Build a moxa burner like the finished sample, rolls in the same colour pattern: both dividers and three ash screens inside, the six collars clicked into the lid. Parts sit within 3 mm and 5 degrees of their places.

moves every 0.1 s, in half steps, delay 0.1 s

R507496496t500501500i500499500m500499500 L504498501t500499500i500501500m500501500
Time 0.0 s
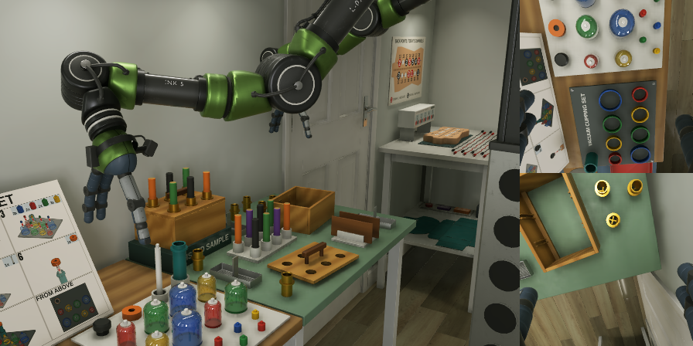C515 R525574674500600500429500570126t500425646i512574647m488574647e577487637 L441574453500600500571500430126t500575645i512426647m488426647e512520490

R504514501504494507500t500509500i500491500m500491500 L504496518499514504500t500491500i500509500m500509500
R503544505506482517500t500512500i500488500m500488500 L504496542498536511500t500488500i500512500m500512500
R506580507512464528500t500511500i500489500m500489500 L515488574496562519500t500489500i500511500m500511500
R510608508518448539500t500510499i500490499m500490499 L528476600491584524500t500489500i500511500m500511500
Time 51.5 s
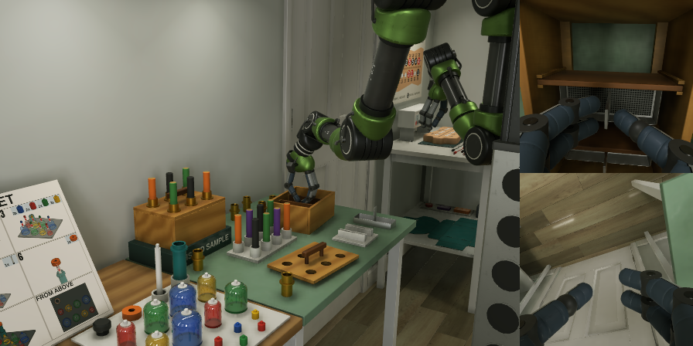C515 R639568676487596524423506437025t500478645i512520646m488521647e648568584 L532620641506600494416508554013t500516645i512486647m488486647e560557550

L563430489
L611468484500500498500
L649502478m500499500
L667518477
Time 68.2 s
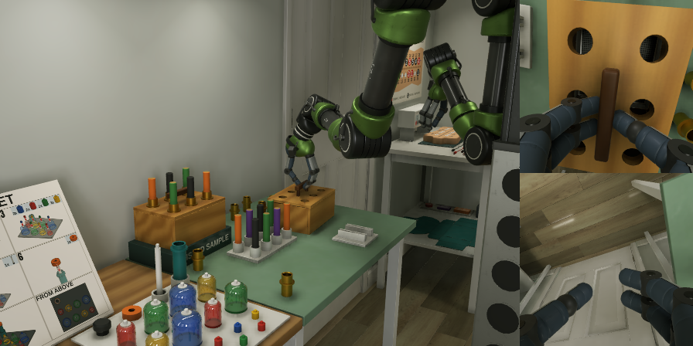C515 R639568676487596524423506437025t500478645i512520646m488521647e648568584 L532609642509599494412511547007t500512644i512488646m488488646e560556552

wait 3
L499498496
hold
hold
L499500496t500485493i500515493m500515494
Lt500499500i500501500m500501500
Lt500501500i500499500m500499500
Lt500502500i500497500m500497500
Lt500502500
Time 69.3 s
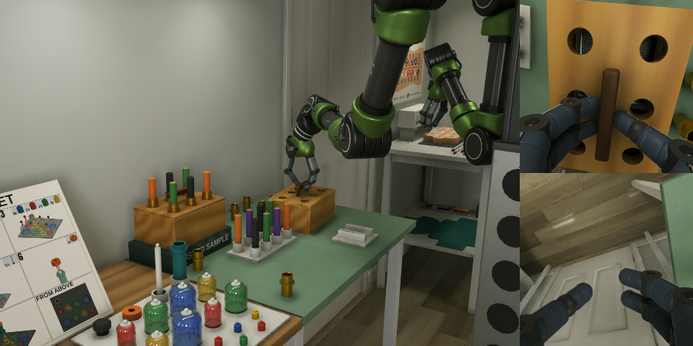C515 R639568676487596524423506437025t500478645i512520646m488521647e648568584 L532610642509599494412511547010t500514644i512487647m488487646e560556552

Lm500498500
Li500499500
Li500497500m500498500
R495500495t500497500i500504500m500503500 Lt500501500m500498500
R472508493496496501500 L500486498t500502501
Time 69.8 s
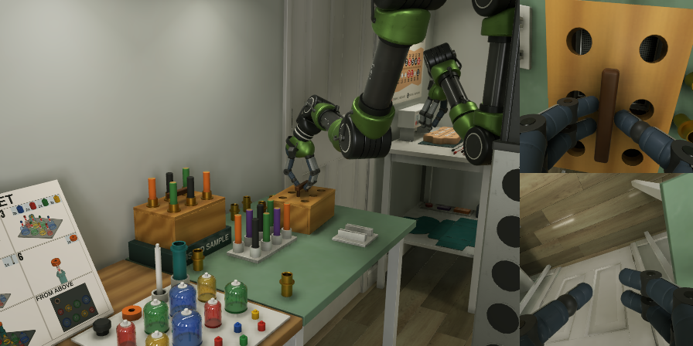C515 R639568676487596524423506437025t500478645i512520646m488521647e648568584 L532610642509599494412511547015t500516644i512484646m488484646e560556552

R442520487494490501500m500503500 L500472498t500503501
R410530477490484502500 L500458498m500499500
R387538466486478503500 L496452493t500504500i500497500m500497500
R370542453484474501500 L485454475502498498500t500503500
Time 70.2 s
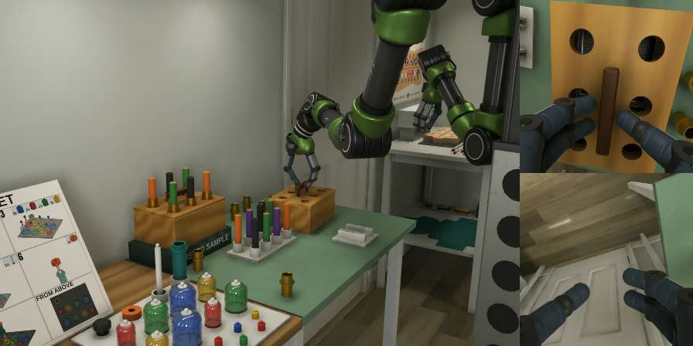C515 R632571675486597521425504434031t500476645i512524646m488524647e648568584 L532607642509599494412511547019t500518645i512482646m488482646e560556552

R362544442484474501500 L469462449503496495500
R358544431484472499500 L452464422505492495500
R356544423485472499500 L441464402507490494500
R355544419485474499500 L432460385507486494500
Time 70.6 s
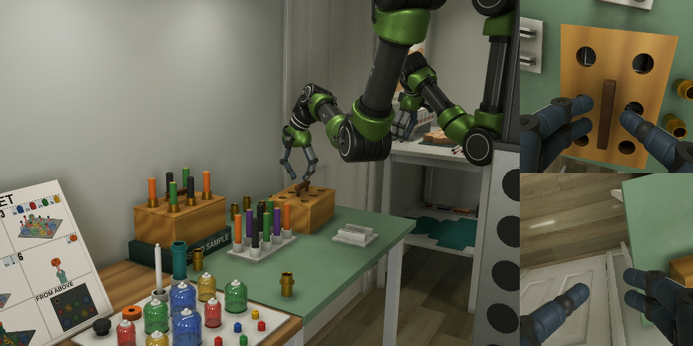C515 R611578667484598511435498424032t500475645i512524646m488524647e648568585 L529601636510599496412511545025t500521645i512479646m488480646e559558548

R355544417487476498500 L428456374507484496500
R353544419489478498500 L428454364507480496500
R352544422489482498500 L426452358508478498500
R352546424489484498500 L430452353508474500500
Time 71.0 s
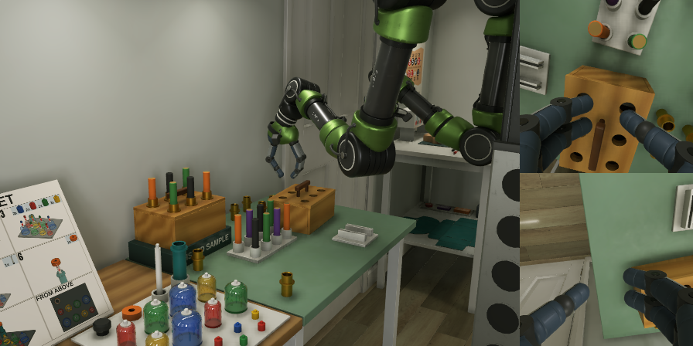C515 R589585655485599502446493416032t500475645i512524646m488524647e645568587 L518594618513599501409511539025t500521645i512479646m488480646e558563534

R352548426491488498500 L431452349506470501500
R354548425491490496500 L433454348507464503500
R357548427493492495500 L433456348507460503500
R363546428495494495500 L433458348505454505500
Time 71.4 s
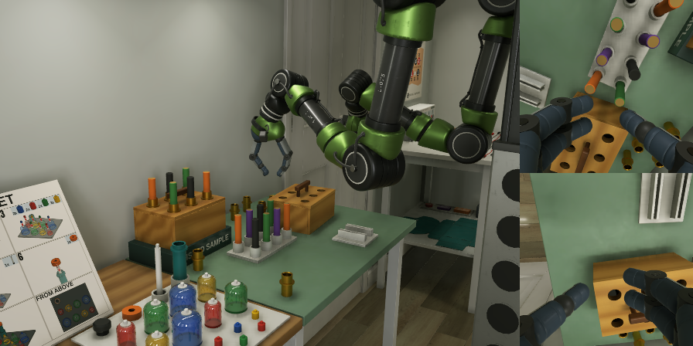C515 R566592643487599496452491413032t500475645i512524646m488524647e635567591 L507587596512599508404510525025t500521645i512479646m488480646e560566521

R371542428495496495500 L434460346506448507500
R388536433497498495500 L434462346506442507500
R407528441497498495500 L436464346506438509500
R438524457 L438464345504434509500
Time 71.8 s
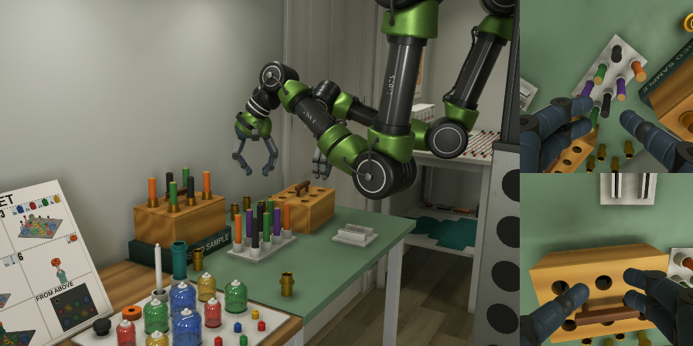C515 R546599632491599493454490412032t500475645i512524646m488524647e622564594 L496581572507599514400507499025t500521645i512479646m488480646e564568512

R467518476 L440464345504430511500
R488512490 L444466346503428514500
L449466349503428516500
R502502500 L457466356503430516500
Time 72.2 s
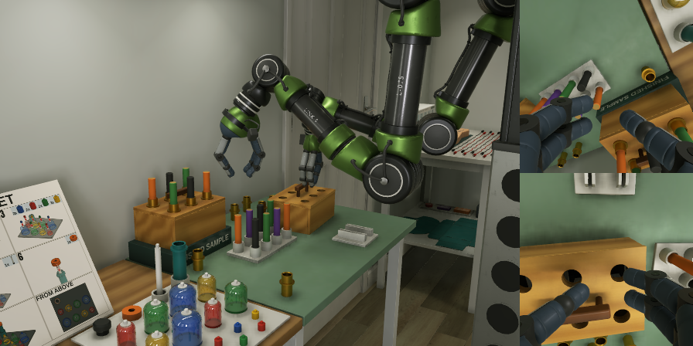C515 R538603627493599493454490412032t500475645i512524646m488524647e615562594 L486575548496598518407503465025t500521645i512479646m488480646e567568509

L464468362503434516500
L473472375503440514500
L481476394500450512500
L490482429500466508500
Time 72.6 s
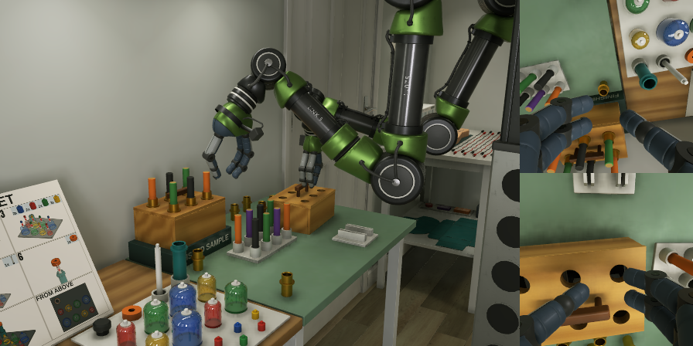C515 R537603627493599492454490412032t500475645i512524646m488524647e615562594 L480570527482597517425498434025t500521645i512479646m488480646e569568508

L496490460499480506500
hold
hold
hold
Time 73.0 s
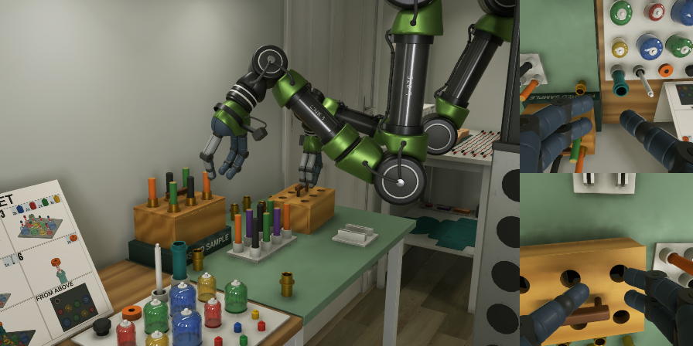C515 R537603627493599492454490412032t500475645i512524646m488524647e616562594 L478569518476596514436495424025t500521645i512479646m488480646e570568508

L502498500
hold
hold
L504498501
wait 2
L504498501
